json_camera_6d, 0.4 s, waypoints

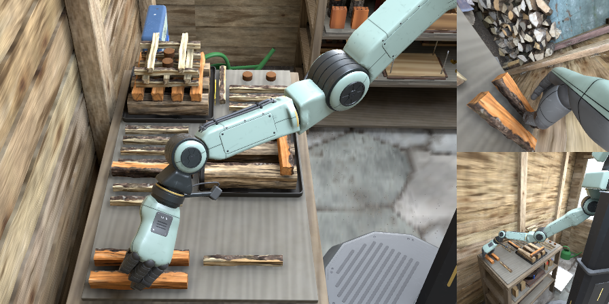R -180 239 1134, -50 63 59, 0 69 -73, 20, tips 19 29 149, 20 84 150, 8 52 89, -13 48 80. Base. Camera 1015, 1 -73 -69
{"arm": {"position": [-0.180, 0.239, 1.134], "rotation": [0.864, 0.369, 0.343, -0.004, 0.686, -0.727], "gripper": 0.020, "thumb": [0.019, 0.029, 0.149], "index": [0.020, 0.084, 0.150], "middle": [0.008, 0.052, 0.089], "ring": [-0.013, 0.048, 0.080]}, "base": [0.000, 0.000, 0.000]}

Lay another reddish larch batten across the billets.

{"arm": {"position": [-0.181, 0.252, 1.144], "rotation": [0.860, 0.374, 0.347, -0.004, 0.686, -0.727], "gripper": 0.016, "thumb": [0.019, 0.032, 0.149], "index": [0.020, 0.079, 0.150], "middle": [0.008, 0.052, 0.090], "ring": [-0.013, 0.048, 0.080]}, "base": [0.000, 0.000, 0.000]}
